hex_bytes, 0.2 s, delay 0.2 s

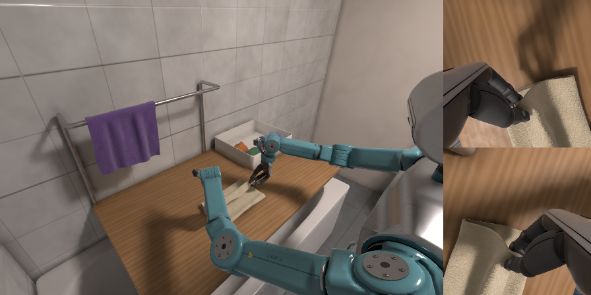R 140 684 818, -71 67 -22, 64 74 20, 0, tips 14 36 125, 22 49 125, 5 48 126. L -27 682 668, 29 67 68, 26 -74 62, 0, tips 14 -38 125, 21 -50 126, 4 -49 126. Base. Camera 762, -1 51 86, 100 1 0

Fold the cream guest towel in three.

7968678247BC7D37F2FFF80080080080080080080080080079B7978228547E1824FFF800800800800800800800800800800800800
